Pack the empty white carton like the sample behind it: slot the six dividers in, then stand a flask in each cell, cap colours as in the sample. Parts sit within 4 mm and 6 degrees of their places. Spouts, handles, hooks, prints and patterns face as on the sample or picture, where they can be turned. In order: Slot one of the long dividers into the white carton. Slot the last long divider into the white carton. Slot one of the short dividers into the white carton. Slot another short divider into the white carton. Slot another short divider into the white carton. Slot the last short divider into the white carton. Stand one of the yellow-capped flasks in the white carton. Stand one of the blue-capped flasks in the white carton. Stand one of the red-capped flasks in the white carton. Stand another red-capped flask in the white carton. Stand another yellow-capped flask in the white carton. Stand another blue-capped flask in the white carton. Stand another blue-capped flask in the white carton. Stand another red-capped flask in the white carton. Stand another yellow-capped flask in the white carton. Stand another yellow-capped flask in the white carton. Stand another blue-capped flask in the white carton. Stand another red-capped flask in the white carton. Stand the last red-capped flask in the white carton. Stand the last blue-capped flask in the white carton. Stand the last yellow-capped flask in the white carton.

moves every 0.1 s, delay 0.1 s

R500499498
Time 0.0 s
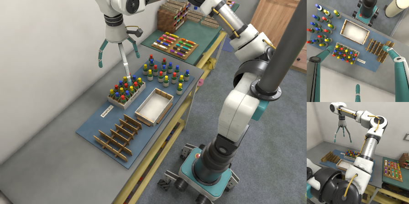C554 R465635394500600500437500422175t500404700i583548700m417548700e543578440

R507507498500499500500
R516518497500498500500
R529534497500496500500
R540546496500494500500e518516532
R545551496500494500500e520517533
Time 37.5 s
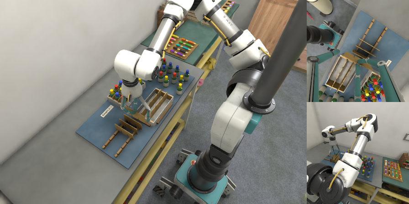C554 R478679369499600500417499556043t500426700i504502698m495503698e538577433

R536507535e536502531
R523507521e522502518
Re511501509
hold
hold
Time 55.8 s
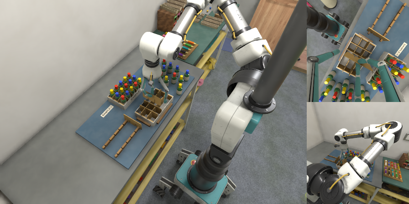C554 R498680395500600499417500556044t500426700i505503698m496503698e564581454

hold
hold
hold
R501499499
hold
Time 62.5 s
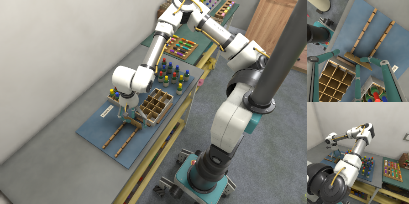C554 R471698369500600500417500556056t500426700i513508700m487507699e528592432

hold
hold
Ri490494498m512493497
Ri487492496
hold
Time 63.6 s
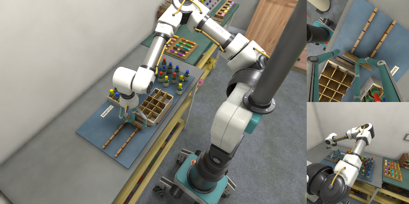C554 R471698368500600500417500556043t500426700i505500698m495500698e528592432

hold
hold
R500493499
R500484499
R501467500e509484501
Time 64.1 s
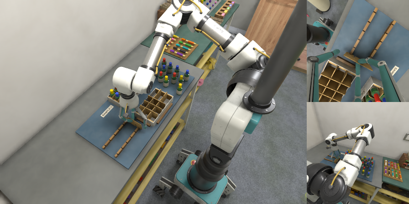C554 R471698368500600500417500556044t500426700i505503698m496503698e528591432

R503454502e515477503
R514449513e527473513
R527453526e539475525
R540467541e549483537
R548479550e557490544
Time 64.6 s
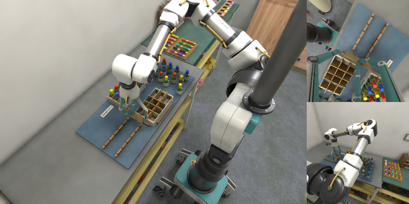C554 R475682373500600500417499556044t500426700i505503698m496503698e539582438

R553491555e562496546
R554496556
R555499556
R553500554
R547503547
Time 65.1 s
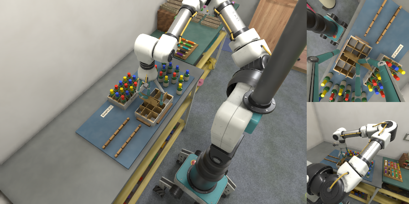C554 R493679392499600500417499556044t500426700i505503698m496503698e558582452

R537507537e550511524
R524506523
hold
hold
hold
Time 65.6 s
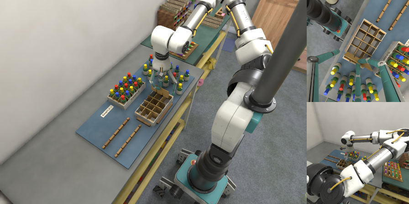C554 R506681406500600500417500556044t500426700i505503698m496503698e576585460

hold
R501502500498499500500
R502504501496498501500
R502508501
R502511500497499501500
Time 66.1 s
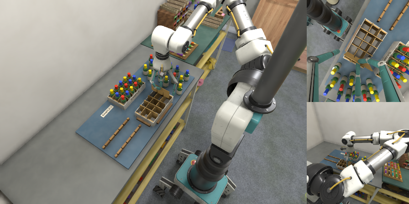C554 R507682406500600498416501555044t500426700i505503698m496503698e577586461

R501514499
R500516498
R500516499
R500517498
R500518499
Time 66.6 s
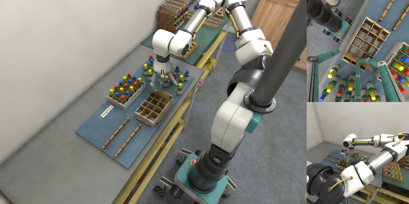C554 R507687406499600496416501554044t500426700i505503698m496503698e578590463

R500520498
R500522499
R499523499e495513503
R499522500e497510503
R500516499
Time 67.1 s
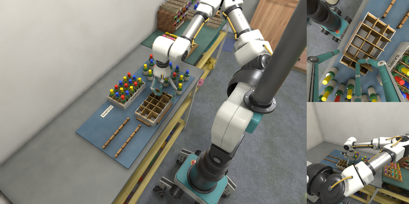C554 R507696406499600496416501554044t500426700i505503698m496502698e575595464

R501510498
hold
hold
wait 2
Ri508505500m492505500
Ri507504498m493504498
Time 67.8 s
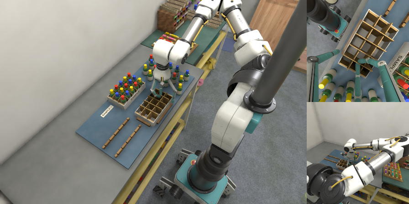C554 R507698406499600496416501554043t500426700i505503698m496502697e575595464

hold
Ri507504501m492504501
R500498498i503502503m496502503
Ri501500502m499501503
Ri498499501m502500503
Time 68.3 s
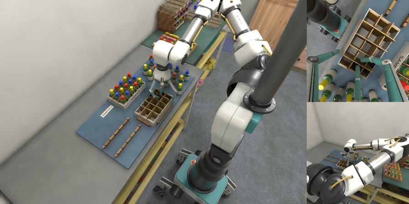C554 R507699406499600496416501554059t500426700i515509698m486507697e574596464

Rm503500503
Rm503500502
Rm503501500
Rm501501497
Rm496503498
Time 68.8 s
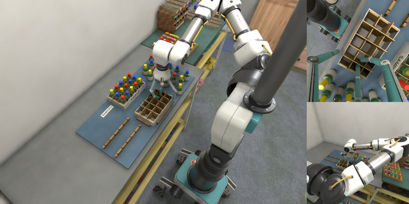C554 R507699406499600496416501554055t500426700i513508699m489507701e574596464

Rm493504498
Rm494502499
Rm495502500
R500495499t500504500i505503501m496503503
R500483499t500509500
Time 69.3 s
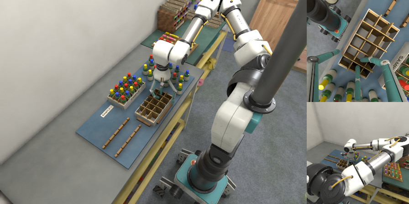C554 R507699406499600496416501554058t500426700i513508699m485508697e574596464

R501471503t500511500m497503502
R504462511t500511500
R508463523501500499500t500511500
R512470538502501499500t500512500
R515480549t500512500e546502508
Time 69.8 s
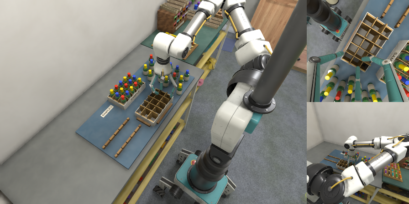C554 R508690409499600496416501554054t500442700i518510700m481511700e580592464

R517489557502501499500t500512500e549508509
R518497558503501499500t500512500e545511508
R516503551503501499500t500512500
R512506539t500512500
R508505524502501499500t500512500
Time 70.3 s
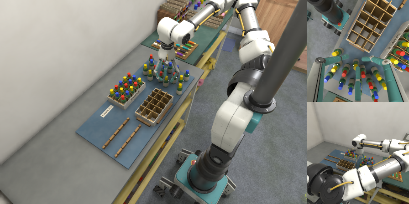C554 R514685429500600499417500555041t500462700i518511700m481511700e596594467

Rt500512500
Rt500505498i492496497m508495497
Rt500501500i501500500m501500500
Rt500502500i502501500m499501500
hold
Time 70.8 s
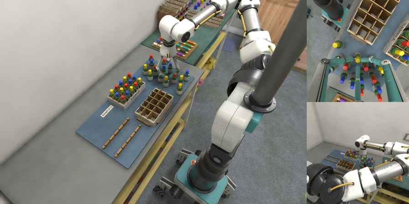C554 R516687436500600500417500556025t500476699i514508698m486508698e600596467

R500500498t500501500i503502500m497502500
R500502499
R500505499
R500510499
R500513499
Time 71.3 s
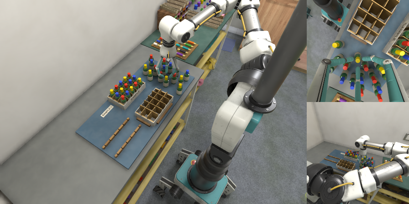C554 R516687436500600500417500556033t500477699i520512699m481511699e599596468

R500515498
R500513498
R500509498
hold
hold
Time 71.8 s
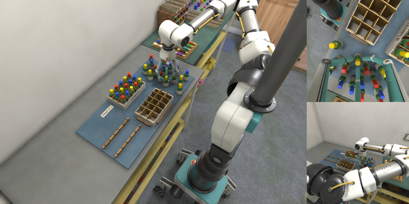C554 R516693436501600500417500556033t500477699i520512699m480512699e598599468

hold
hold
R501500499t500504500i497498500m503498500
Rt500510500i492495500m508495500
Rt500502499i497498499m503498499
Rt500507498i490494497m510494497
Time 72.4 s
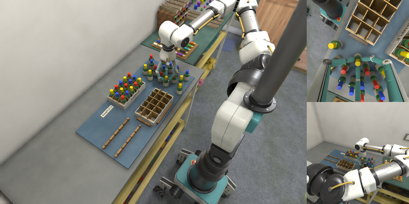C554 R516693436500600500417500556025t500482699i517510699m484510699e598599468

Rt500503500i498499500m502499500
Rt500502501
Ri499499500m501499500
Rt500506497i490494496m510494496
Rt500512495i483490493m517490493
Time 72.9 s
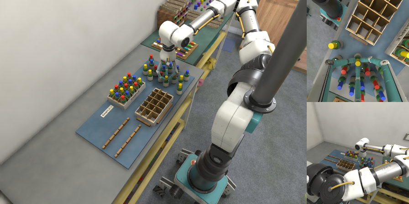C554 R516693436500600500417500556015t500486699i512507699m488507699e599599469

R500497498t500513495i483490493m517490493
R500484498
R498469496e506486496
R492454487e498478493
R483448474e483470489
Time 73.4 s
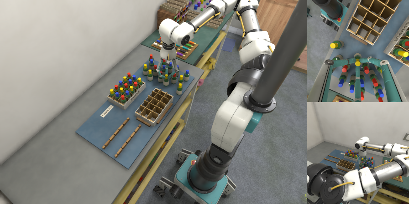C554 R516689436500600500417500556012t500487698i511506698m490506698e599598468

R473456458e465468486
R464469446500500500500e450469483
R459482438
R456491434
R456496432
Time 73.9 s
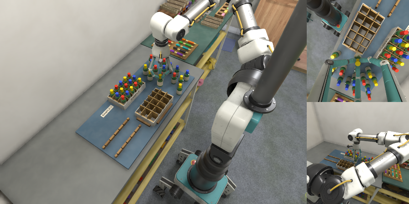C554 R505676420500600501417500556012t500487698i511506698m490506698e586586463

R456498432e432487470
R456499432e434490467
R456499433e437490463
R461501439
R467502448
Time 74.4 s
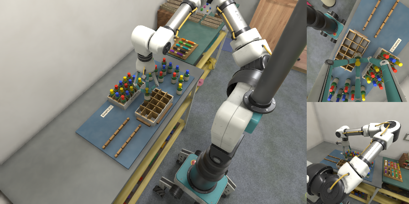C554 R487675395501600501417500556012t500487698i511506698m490506698e559580451

R478502464
hold
hold
hold
hold
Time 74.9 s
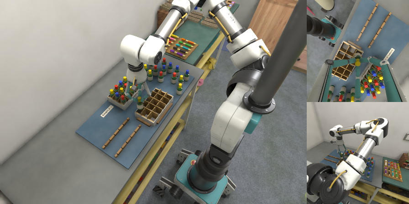C554 R480676384500600500417500556012t500487698i511506698m490506698e546580443

hold
R499500498
R499503499
R499507499
R500512499
R500521498
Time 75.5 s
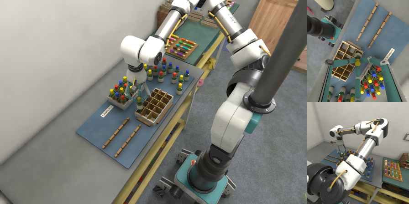C554 R480678384500600500417500556012t500487698i511506698m490506698e546581443

R500530498
R500535498e490515501
R500534499
R500526498
R500518499
